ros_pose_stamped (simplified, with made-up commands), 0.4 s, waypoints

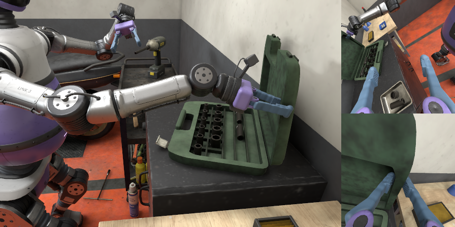R 842 -480 220, 92 -32 -24, -33 -94 0, 18. L 444 95 242, 1 -84 -55, -95 16 -26, 100. Camera 499 -980 485, 12 88 -47, 99 -12 2
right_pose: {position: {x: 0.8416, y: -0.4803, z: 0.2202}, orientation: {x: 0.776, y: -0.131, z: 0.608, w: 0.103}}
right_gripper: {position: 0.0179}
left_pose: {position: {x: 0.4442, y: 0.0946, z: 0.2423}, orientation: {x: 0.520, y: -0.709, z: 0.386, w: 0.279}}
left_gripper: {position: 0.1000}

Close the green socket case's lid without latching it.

right_pose: {position: {x: 0.8083, y: -0.4693, z: 0.2162}, orientation: {x: 0.766, y: -0.126, z: 0.622, w: 0.104}}
right_gripper: {position: 0.0145}
left_pose: {position: {x: 0.4440, y: 0.0949, z: 0.2422}, orientation: {x: 0.520, y: -0.709, z: 0.386, w: 0.279}}
